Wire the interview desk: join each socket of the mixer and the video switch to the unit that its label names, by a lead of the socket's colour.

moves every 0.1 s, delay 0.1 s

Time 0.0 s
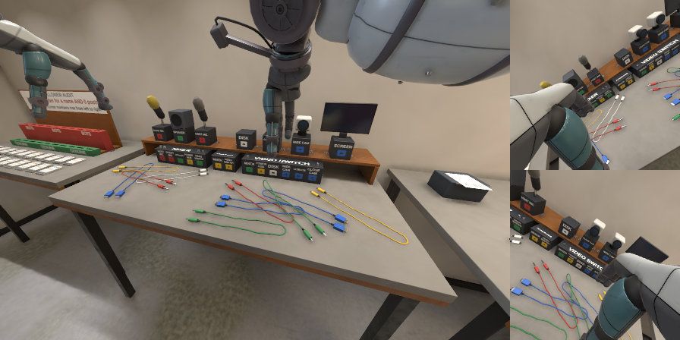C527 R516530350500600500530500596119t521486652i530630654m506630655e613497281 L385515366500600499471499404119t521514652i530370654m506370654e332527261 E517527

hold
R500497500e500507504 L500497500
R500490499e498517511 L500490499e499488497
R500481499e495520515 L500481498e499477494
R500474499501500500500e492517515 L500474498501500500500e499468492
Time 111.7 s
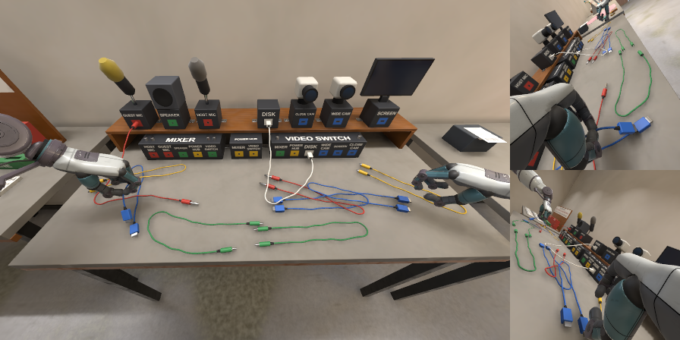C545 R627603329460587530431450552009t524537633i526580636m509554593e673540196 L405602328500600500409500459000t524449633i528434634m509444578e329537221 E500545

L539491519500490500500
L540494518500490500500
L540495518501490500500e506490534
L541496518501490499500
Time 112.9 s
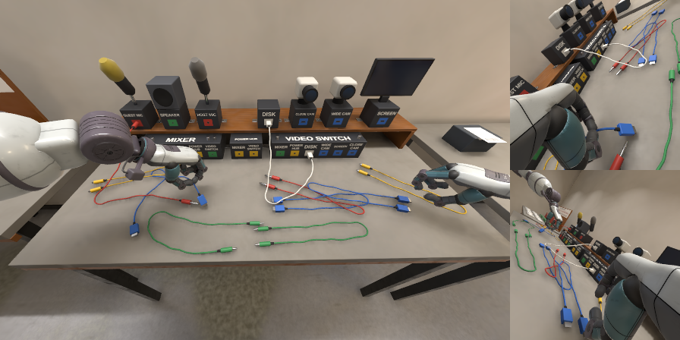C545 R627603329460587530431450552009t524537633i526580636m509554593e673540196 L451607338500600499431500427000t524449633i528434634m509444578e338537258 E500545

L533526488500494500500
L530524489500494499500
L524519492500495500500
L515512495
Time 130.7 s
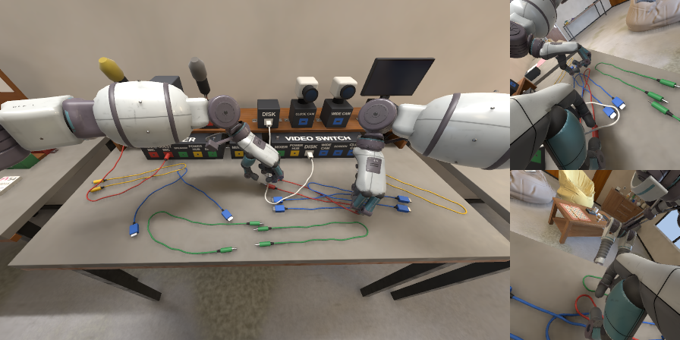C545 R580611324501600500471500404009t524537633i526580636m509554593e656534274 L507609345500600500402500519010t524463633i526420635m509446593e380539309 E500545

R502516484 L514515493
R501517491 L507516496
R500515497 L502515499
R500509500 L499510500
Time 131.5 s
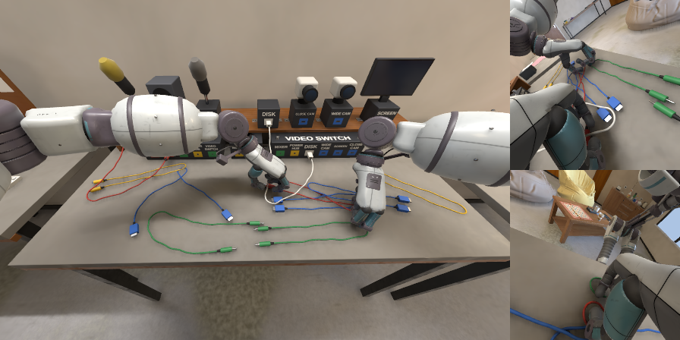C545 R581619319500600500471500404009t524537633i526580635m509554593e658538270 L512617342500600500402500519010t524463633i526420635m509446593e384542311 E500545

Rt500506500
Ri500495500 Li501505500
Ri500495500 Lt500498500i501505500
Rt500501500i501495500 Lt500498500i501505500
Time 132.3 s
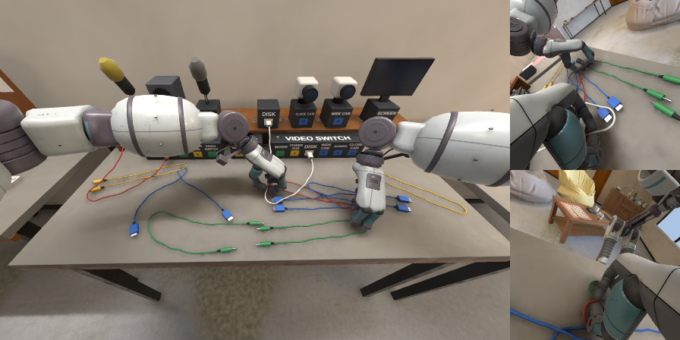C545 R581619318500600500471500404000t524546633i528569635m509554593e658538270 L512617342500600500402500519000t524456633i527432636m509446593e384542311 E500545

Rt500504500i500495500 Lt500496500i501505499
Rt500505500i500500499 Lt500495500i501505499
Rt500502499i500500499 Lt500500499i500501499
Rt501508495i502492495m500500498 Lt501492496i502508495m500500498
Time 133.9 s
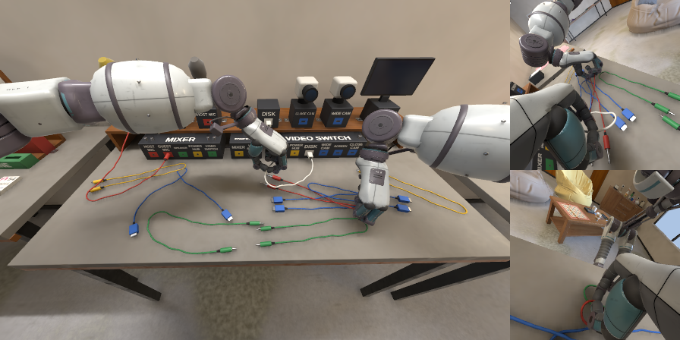C545 R580612318500600500467501405000t525549633i528566635m509554580e659536269 L511595346500600500402500519000t526451632i528436634m509446580e383533311 E500545

R496454501499513500500e506487488 L498461509e502481500
R497454501499514501500m500501499e507488487 L498463508m500499499e503483500
R497454502500513501500e505488489 L499467508e504486501
R496454502500513500500e503488490 L499477506e503491501
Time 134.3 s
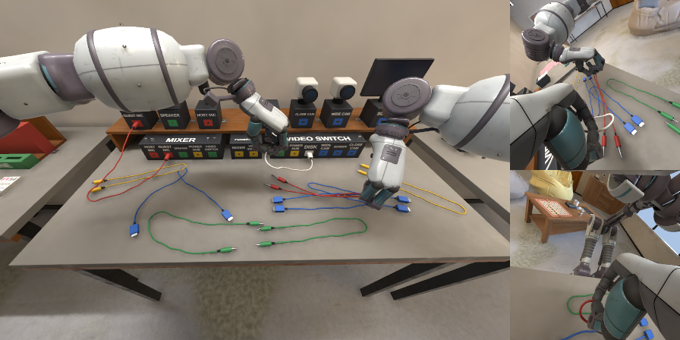C545 R579594319500600500451500413000t525549633i528566635m509556579e661531265 L510580350500600500402500519000t526451632i528436634m509444579e384526311 E500545

R496453502500514500500e502488492 L499489503e501495500
R496454502499514500500e503487491
R496454503499514500500 L500500500
R496455503500514500500
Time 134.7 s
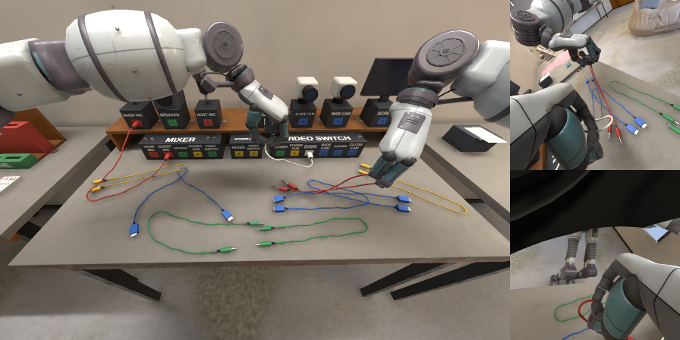C545 R577575320500600500435500424000t525549633i528566635m509556578e662525261 L510575351500600500402500519000t526451632i528436634m509444578e384523311 E500545

R495454504500514500500
R496454503500514501500e501488494
R495454503500515501500e500486495
R496455504500515500500e500485495
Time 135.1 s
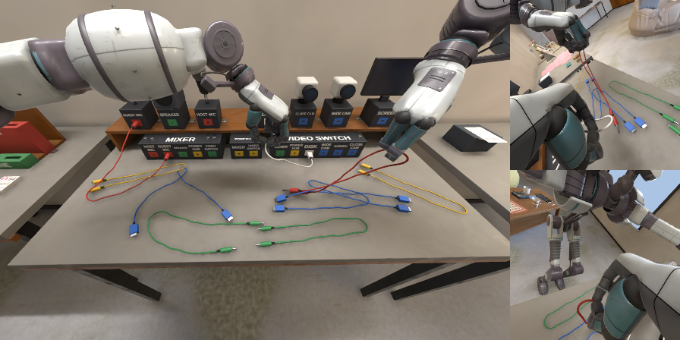C545 R575558321500600500423500436000t525549633i528566635m509556578e663521259 L510575351500600500402500519000t526451632i528436634m509444578e384523311 E500545

R495455504500514500500
R496454504500514500500
R496454503500514500500
R496454503500514500500
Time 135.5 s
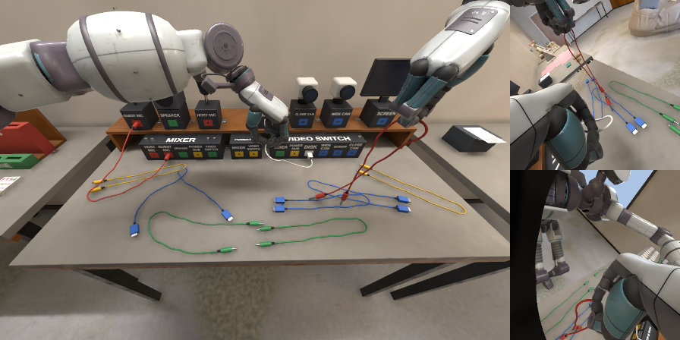C545 R574538323500600500411500455000t525549633i528566635m509556578e663516258 L510576351500600500402500519000t526451632i528436634m509444578e384524311 E500545

R495454503500514500500e497494504
R495454504500515501500e496497507
R495455504500515501500
R496457504500514500500
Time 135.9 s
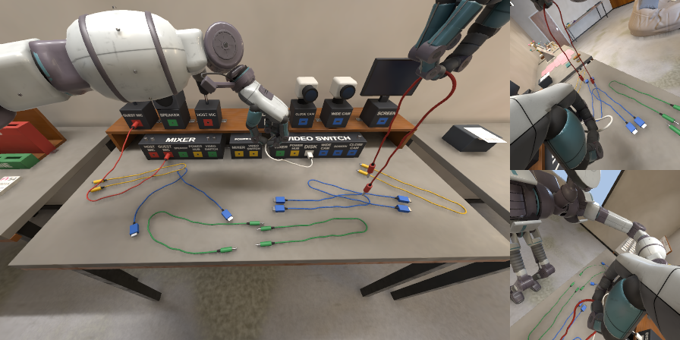C545 R572519324500600500403500474000t525549633i528566635m509556578e661513260 L510575351500600500402500519000t526451632i528436634m509444578e384523311 E500545

R496461502500512500500e494489507
R497471501500509500500e495496508
R499485501e497500506
hold
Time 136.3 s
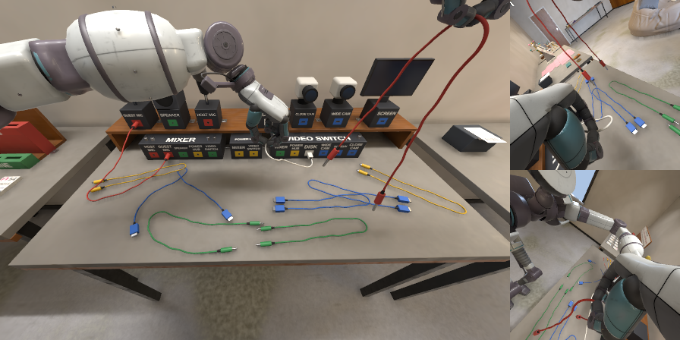C545 R570505325500600500401500489000t525549633i528566635m509556578e659509262 L510575351500600500402500519000t526451632i528436634m509444578e384523311 E500545

hold
R500501500
hold
hold
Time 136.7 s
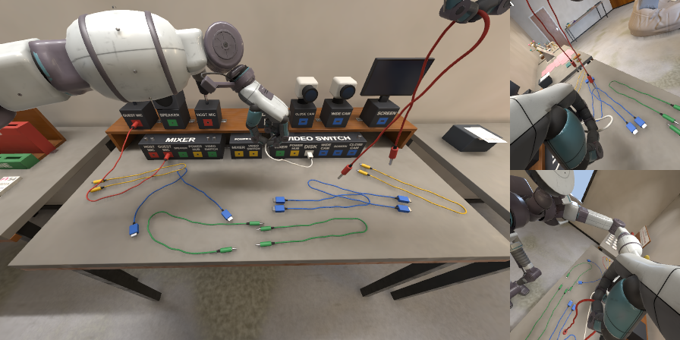C545 R570505325500600500401500490000t525549633i528566635m509556578e659509263 L510576351500600500402500519000t526451632i528436634m509444578e384523311 E500545

hold
R499501500
hold
hold
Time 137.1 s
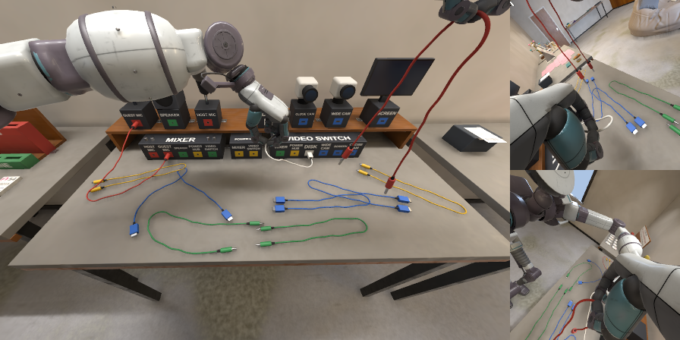C545 R570505325500600500401500489000t525550633i528566635m509556578e659509263 L510576351500600500402500519000t526451632i528436634m509444578e384523311 E500545

hold
hold
hold
hold
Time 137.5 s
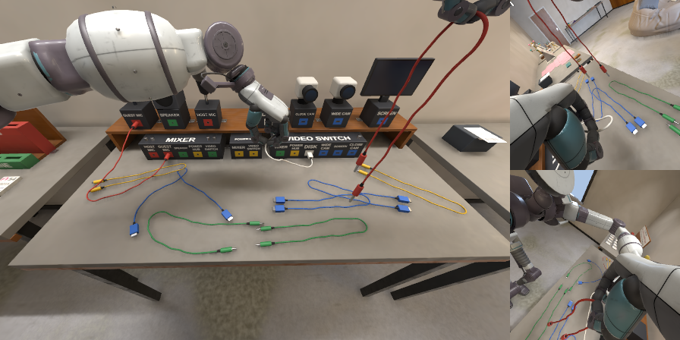C545 R570505325500600500401500489000t525550633i528566635m509556578e659509263 L510575351500600500402500519000t526451632i528436634m509444578e384523311 E500545

hold
hold
hold
hold
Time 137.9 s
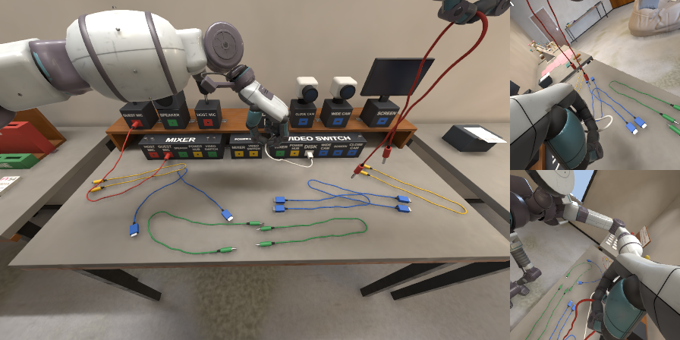C545 R570505325500600500401500489000t525550633i528566635m509556578e659509263 L510575351500600500402500519000t526451632i528436634m509444578e384523311 E500545

L497514499
L494529497
L491542495e491519496
L491543495e492518496
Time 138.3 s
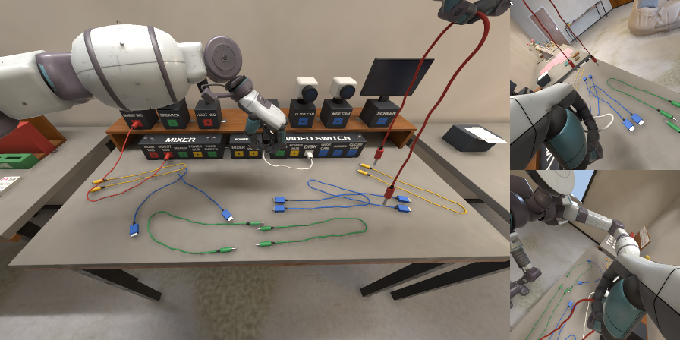C545 R570505325500600500401500489000t525550633i528566635m509556578e659509263 L508583350500600500402500519000t526451632i528436634m509444578e383526310 E500545

L491544495e491518495
L492545494e493521496
L491545494e494521496
L492543495e493522495
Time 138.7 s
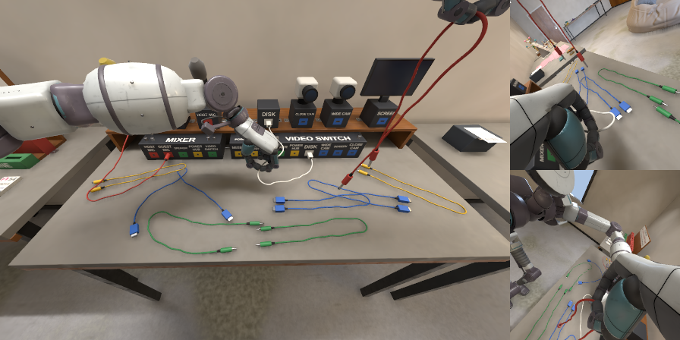C545 R570505325500600500401500489000t525550633i528566635m509556578e659509263 L505601348500600500402500519000t526451632i528436634m509444578e380534309 E500545

L493538497e495518496
L496533498e498515498
L498527499e501513500
L500521500t502483491i504517489e501510500
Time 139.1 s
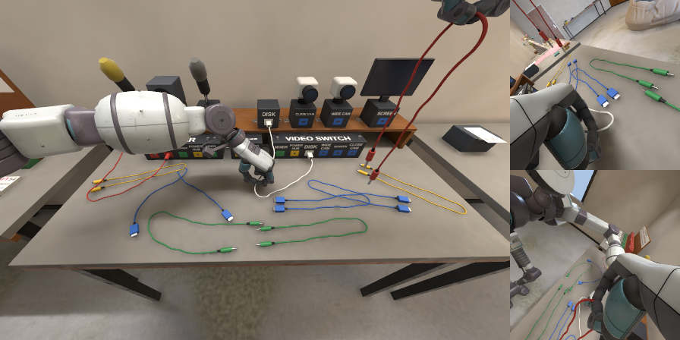C545 R570505325500600500401500489000t525550633i528566635m509556578e659510263 L502616346500600500402500519000t526451632i528436634m509444578e378542307 E500545

L500513500t500492496i501507494m500501503
Lt499511502i498487501m500502509
Lt498523503i496473502m500501509
Lt499526504i496473502
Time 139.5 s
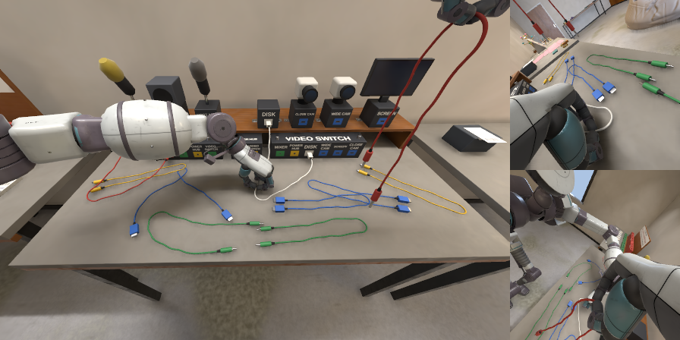C545 R570505325500600500401500489000t525550633i528566635m509556578e659510263 L502620346500600500402500519000t525455632i527430634m509446584e378545307 E500545

Li498481501m500500507
Lt500508500i499493500
Lt500502499
hold
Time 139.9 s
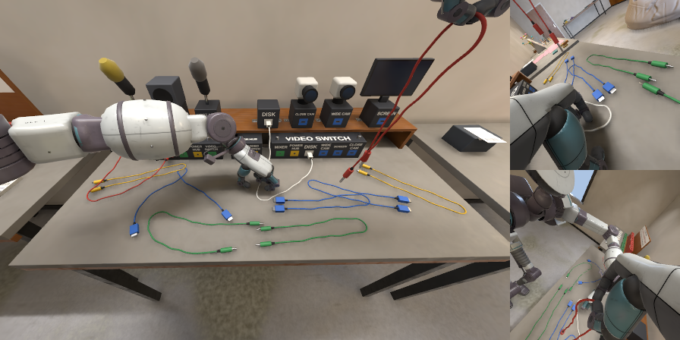C545 R570505325500600500401500489000t525550633i528566635m509556578e659510263 L502620346500600500402500519030t524477635i524406636m509446592e378545307 E500545

hold
hold
hold
L500488500
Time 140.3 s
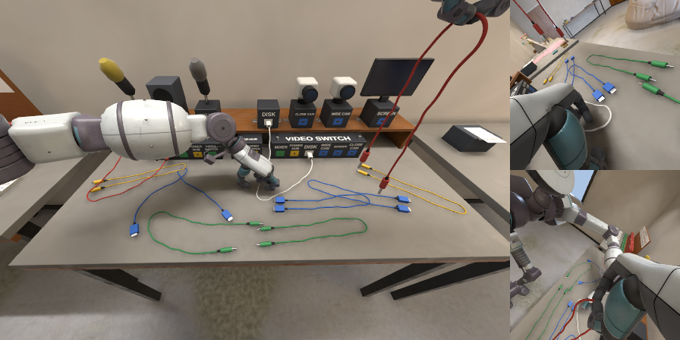C545 R570505325500600500401500489000t525550633i528566635m509556578e659510263 L502620346500600500402500519030t524477634i524406636m509446593e378545307 E500545

L500475499
L497465499e494483497
R498500500 L490465497500499499500t500498499i500502499e488482492
R487502505 L473470494499495497500t500494499i501506499e472488478
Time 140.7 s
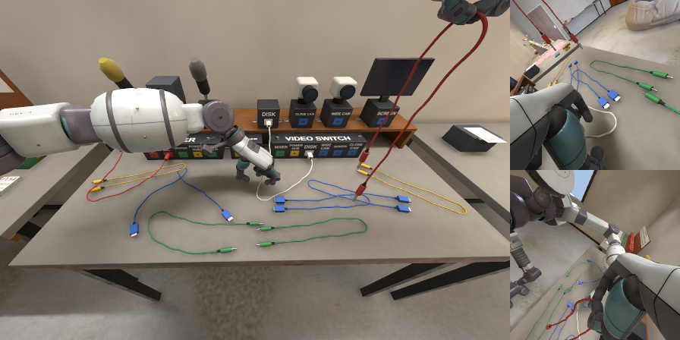C545 R570505325500600500401500489000t525550633i528566635m509556578e659509263 L502610346500600500402500519030t524477634i524406636m509446593e377541307 E500545

R473504511500501500500 L455477490499492495500t500491499i501509499e456496462
R461507516500502500500 L441484488499490494500t500490500i501510500e446500449
R456507518 L436487487499490493500t500496500i501505500e446501442
R457507518501502500500 L437488486499489493500i500504500e450502438
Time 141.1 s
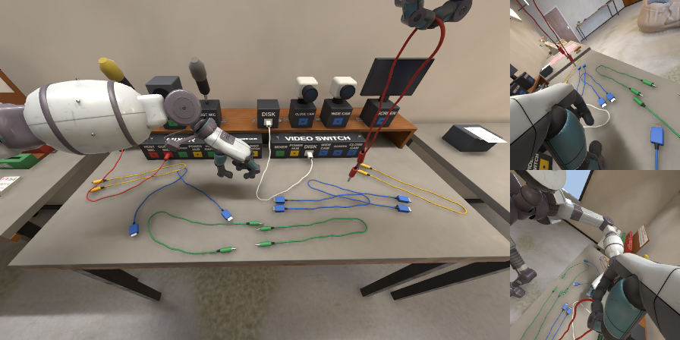C545 R559507330500600499400500491000t525550633i528566635m509556578e656508268 L484601342507600500401507508016t524468634i525416636m509446593e362538293 E500545

R459507518501502500500 L439488486499489494500i500502500e454503435
R460507517500502500500 L439488485499489494500t500499500e459502433
R459507518500502500500 L438489486500490494500e464500432
R458508518501502501500 L437490486500490494500t501497499i501504499m500500499e468500429
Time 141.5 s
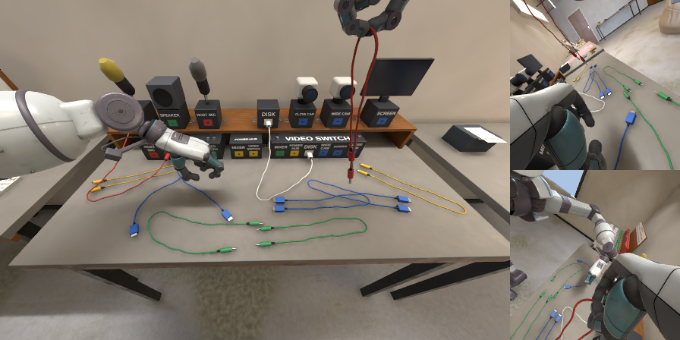C545 R545510336501600500400501493000t525550633i528566635m509556578e647504279 L463597337515599501401515494015t524468634i526419636m509446593e343539267 E500545

R457508518501502501500 L438491485500490494500t500499500i500500499m500499500e475500431
R458507517501502501500 L438493484500489494500t500499499i500501499e479499429
R459509517500502500500 L438495484501489494500t500499500i500498500m500500501e484498430
R461510515 L438496484501489494500
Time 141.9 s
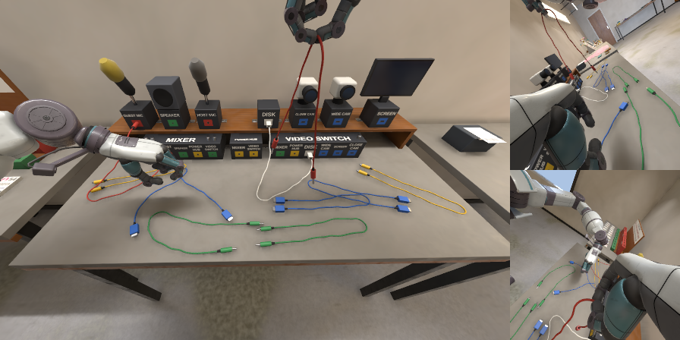C545 R528513343500600499400500496000t525550633i528566635m509556578e638501289 L438593331523597505405524480012t524465633i526420635m509445593e332539239 E500545

R462512513501501500500 L438498484501490494500
R466516510501501501500 L438500483502490494500
R469518507e484501514 L438501482502489494500e501497440
R472520504e486502512 L439502482502489494500
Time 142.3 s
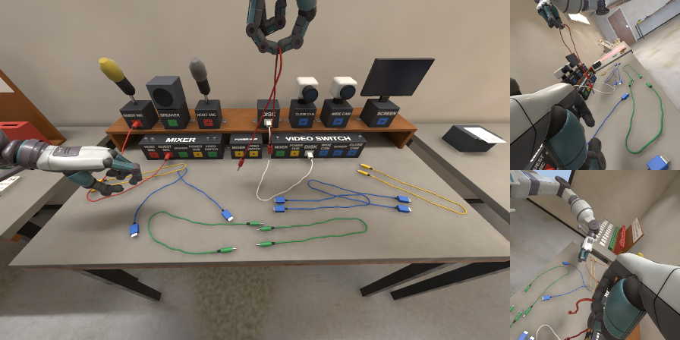C545 R511519349500600499400500498000t525550633i528566635m509556578e628500298 L411592324531594513412534466012t524465633i526419635m509446593e329536212 E500545

R473519502e486501511 L439503482502489494500
R473521502e486504512 L438504482502490495500
R473521502e485503512 L438504482503490495500
R474522502 L439504482503489495500
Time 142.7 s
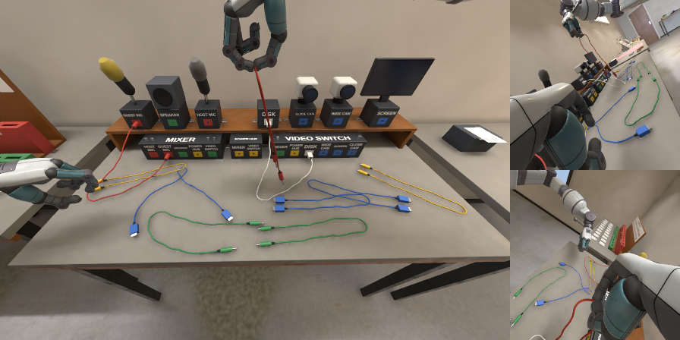C545 R500527350500600500400500498000t525550633i528566635m509556578e622501303 L386592317536591521421542455012t524465633i526419635m509446593e330536190 E500545

R474523501 L441504482503489495500
R475524500 L450503485503491496500
R476525499 L462502489502494497500e505508482
R477527499 L480502494501497499500e503507491
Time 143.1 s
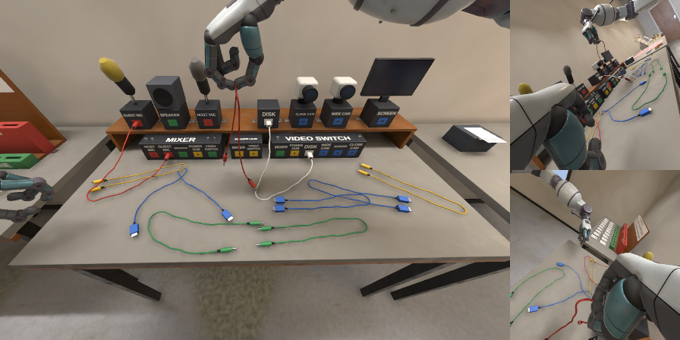C545 R489536351500600500400500498000t525550633i528566635m509556578e615504308 L364594310539587530431550447012t524465633i526419635m509446593e334537176 E500545

R478525498 Le501504497
R486519498
hold
R500501500 L500499500
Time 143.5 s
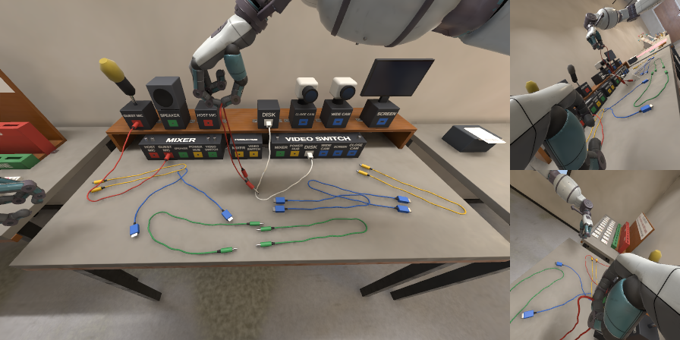C545 R482545350500600500400500498000t525551632i528565635m509556578e611506312 L361594309539587531433550446012t524465633i526419635m509446593e335540173 E500545

L500499500
R500500500
hold
R494506499
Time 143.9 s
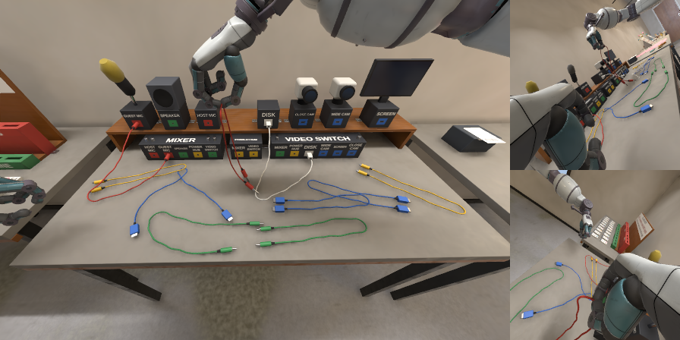C545 R482545350500600500400500498000t525551632i528565635m509556578e611507312 L361594309539587531432550446012t524465633i526419635m509446593e334540173 E500545

R485517498
R476527497e483505510
R472531497e481506511
R470532496e478506512
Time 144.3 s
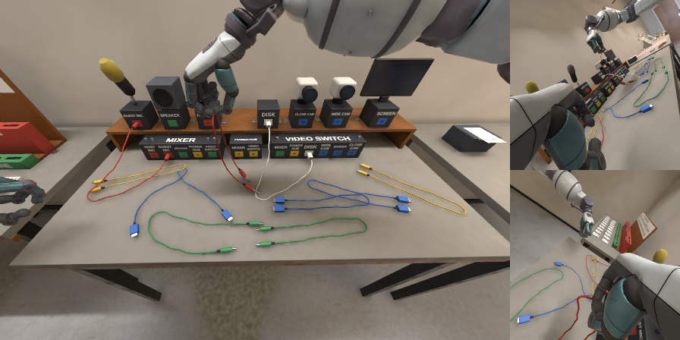C545 R475552349500600500400500498000t525551632i528565635m509556578e607508314 L361594309539587531432550446012t524465633i526419635m509446593e334539173 E500545

R470531496
R471531495
R471531496
R470532496e475508511
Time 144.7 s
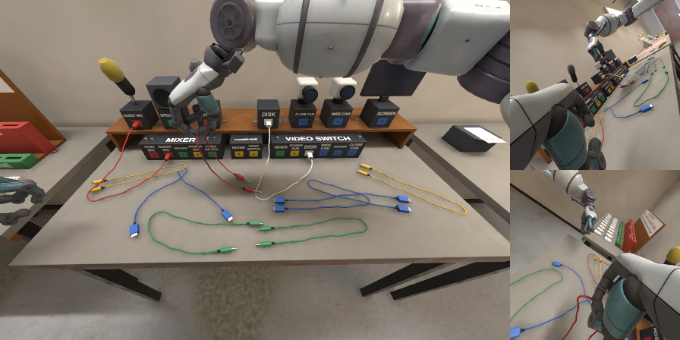C545 R464565348500600500400500498000t525551632i528565635m509556578e598511319 L361594309539587531432550446012t524465633i526419635m509446593e334540173 E500545

R469531496
R470530495
R470529495
R469531495e472509509
